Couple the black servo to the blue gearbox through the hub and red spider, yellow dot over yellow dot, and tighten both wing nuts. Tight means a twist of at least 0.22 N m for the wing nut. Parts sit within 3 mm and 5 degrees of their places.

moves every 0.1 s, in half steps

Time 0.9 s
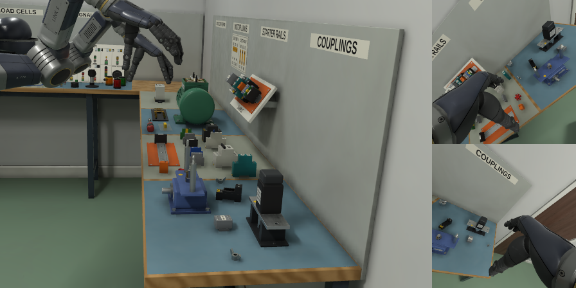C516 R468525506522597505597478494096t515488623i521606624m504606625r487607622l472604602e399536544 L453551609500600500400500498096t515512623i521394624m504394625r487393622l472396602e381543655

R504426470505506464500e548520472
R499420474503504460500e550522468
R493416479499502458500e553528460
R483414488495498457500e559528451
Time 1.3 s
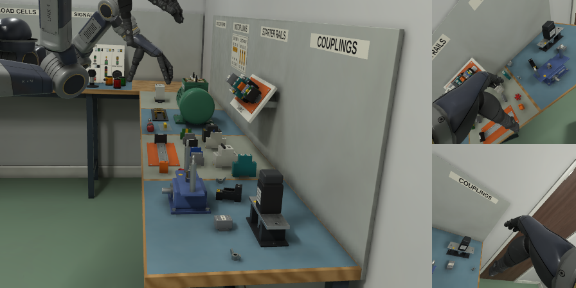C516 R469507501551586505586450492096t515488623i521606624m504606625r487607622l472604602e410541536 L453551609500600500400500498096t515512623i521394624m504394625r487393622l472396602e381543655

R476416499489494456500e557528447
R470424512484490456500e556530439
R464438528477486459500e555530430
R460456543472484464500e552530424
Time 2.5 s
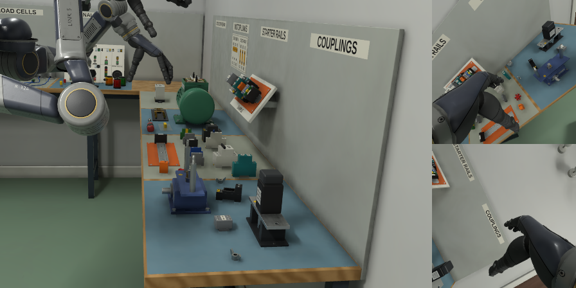C516 R476507529574567492559443557096t515488623i521606624m504606625r487607622l472604602e437550480 L453551609500600500400500498096t515512623i521394624m504394625r487393622l472396602e381543655

R556610487492494543500e495498399
R550616472498500546500e488496406
R544616459502506547500e482496407
R535608448506510545500e477492412
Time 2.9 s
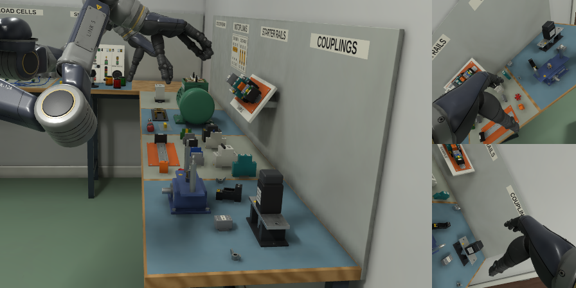C516 R485530524550586490573464558096t515488623i521606624m504606625r487607622l472604602e435549459 L453551609500600500400500498096t515512623i521394624m504394625r487393622l472396602e381543655

R523600443509512543500e475498426
R516590442511514542500e476498438
R509578445511516538500e473496440
R505566448512516532500e474494448
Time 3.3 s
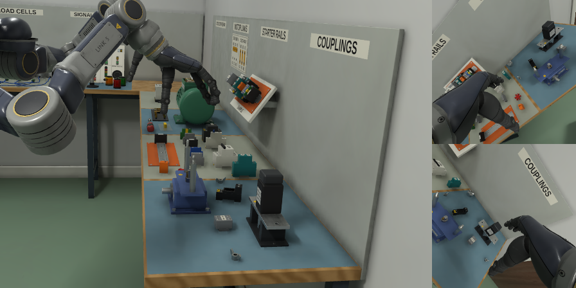C516 R488553511517598493588488545096t515488623i521606624m504606625r487607622l472604602e429548444 L453551609500600500400500498096t515512623i521394624m504394625r487393622l472396602e381543655

R500552454511516528500e479496461
R499542462509514521500e482498469
R498530471508510515500e485500476
R497518479505506511500e492500487
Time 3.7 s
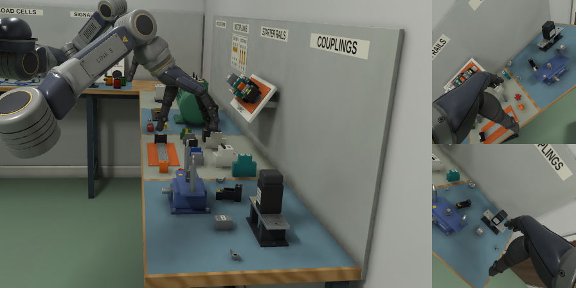C516 R488561504503600499593498537096t515488623i521606624m504606625r487607622l472604602e425547436 L453551609500600500400500498096t515512623i521394624m504394625r487393622l472396602e381543655

R497508490501504506500e498500498
hold
R498500500
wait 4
R496498498
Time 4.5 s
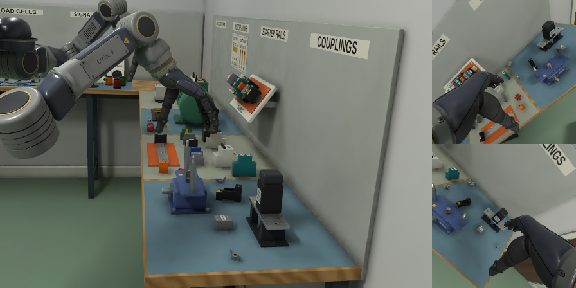C516 R488562503500600499593500535096t515488623i521606624m504606625r487607622l472604602e424547436 L453551609500600500400500498096t515512623i521394624m504394625r487393622l472396602e381543655

hold
R496498499
R496498499
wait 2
B504504497
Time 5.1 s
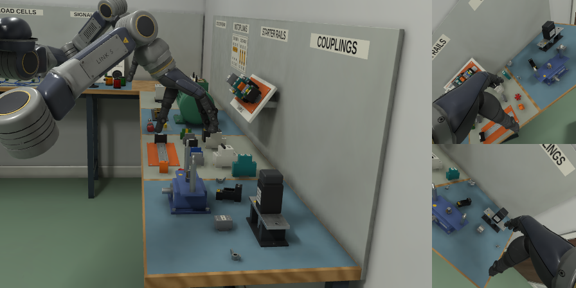C516 R487562503500600499593500536096t515488623i521606624m504606625r487607622l472604602e424547436 L453551609500600500400500498096t515512623i521394624m504394625r487393622l472396602e381543655

B511513490
B520524481
R505502507500500500500 B528534474
B534541470
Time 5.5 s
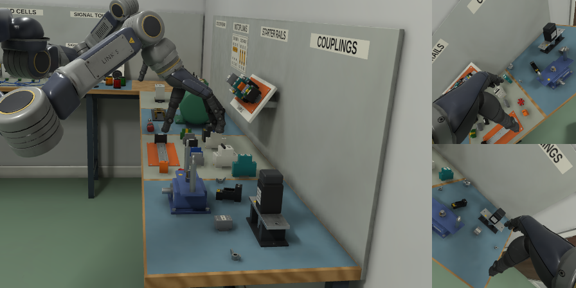C516 R493562504500600500595500531096t515488623i521606624m504606625r487607622l472604602e427547441 L464551611500600500400500503096t515512623i521394624m504394625r487393622l472396602e395543662

B538545467
B539546465
B537544466
B533539469
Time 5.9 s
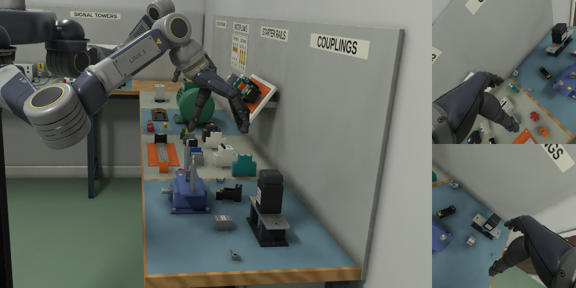C516 R507562510500600500598500521096t515488623i521606624m504606625r487607622l472604602e434548452 L489552620500600500401500513096t515512623i521394624m504394625r487393622l472396602e425543676

B528532475
B520523482
B511513490
hold
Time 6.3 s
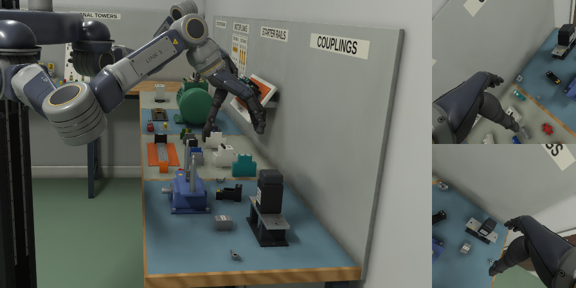C516 R515562511500600500599500515096t515488623i521606624m504606625r487607622l472604602e438548458 L504552622499600500402499519096t515512623i521394624m504394625r487393622l472396602e442543682

hold
hold
hold
hold
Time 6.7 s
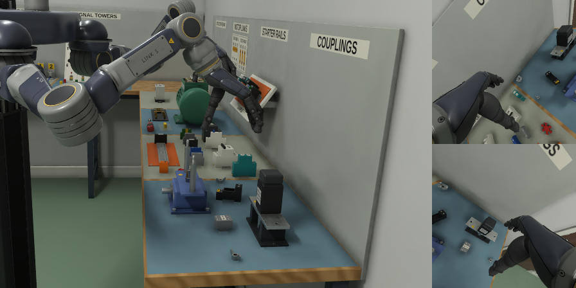C516 R513562510500600500599500515096t515488623i521606624m504606625r487607622l472604602e438547458 L502551621500600500402500519096t515512623i521394624m504394625r487393622l472396602e442543682

hold
hold
hold
hold
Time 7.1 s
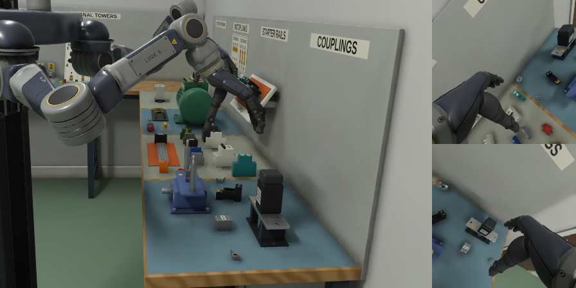C516 R514562510500600500599500515096t515488623i521606624m504606625r487607622l472604602e438547458 L503551621500600500402500519096t515512623i521394624m504394625r487393622l472396602e442543682

hold
hold
Ri501500500r500494501l500499500
Ri502500500m501500500r500467498l502482507
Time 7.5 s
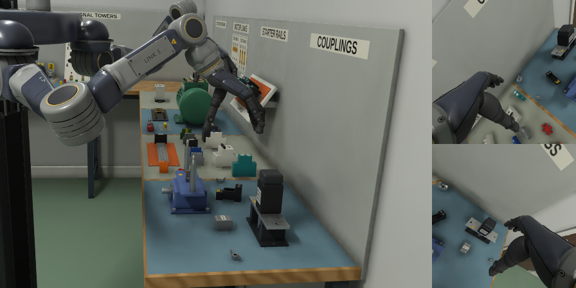C516 R514562510500600500599500515096t515488623i521606624m504606625r488606622l472604602e438547458 L503551621500600500402500519096t515512623i521394624m504394625r487393622l472396602e442543682

Rm502500500r502438474l505451500
Ri502500500r502444453l507437475
Rr503468451l505456455
Rr502493472l503483458
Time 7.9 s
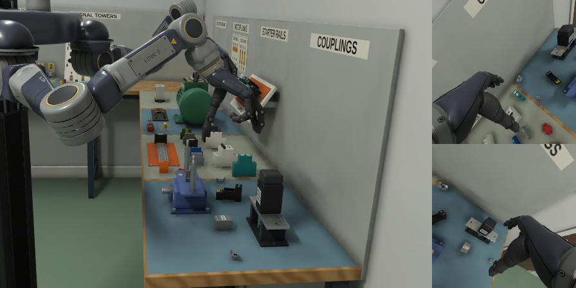C516 R514562510500600500599500515096t515488623i524605624m506606625r490540579l478539582e438547458 L503551621500600500402500519096t515512623i521394624m504394625r487393622l472396602e442543682

Rl500499479
Rr500500498l501500496
Rr500501496l501501498
Li498500500m500512501r500507501l500501501
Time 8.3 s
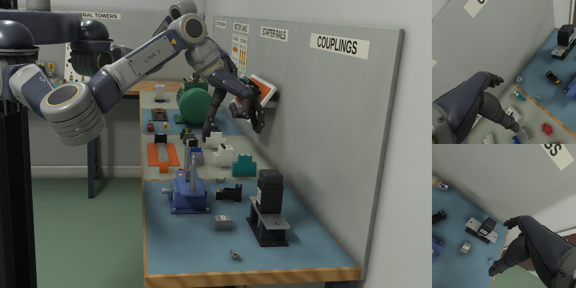C516 R514562510500600500599500515096t515488623i524605624m506606625r490540569l479538562e438547458 L503551621500600500402500519096t515512623i521394624m504394625r487393622l472396602e442543682

Rl500500498 Li496500500m500543488r500533498l502518507
Rl500500499 Li495500500m501559464r502562474l505549500
Lm502545454r502555453l507563474
Li498500500m502520465r503532452l505544454
